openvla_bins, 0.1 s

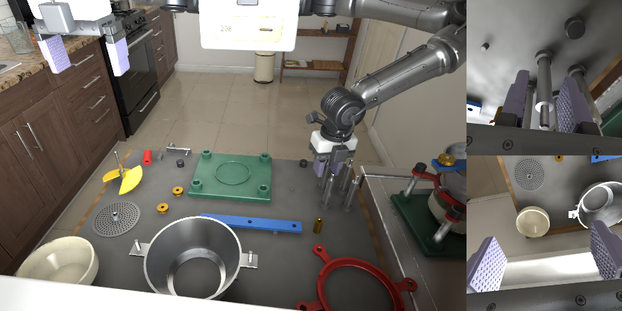R -232 -149 453, 0 79 61, 99 7 -9, 94. L 239 33 718, 0 79 61, 99 -9 11, 34. Base. Camera 549, 0 -79 -61

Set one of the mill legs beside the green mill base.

128 128 128 128 128 128 255 128 128 128 128 128 128 0 128 128 128
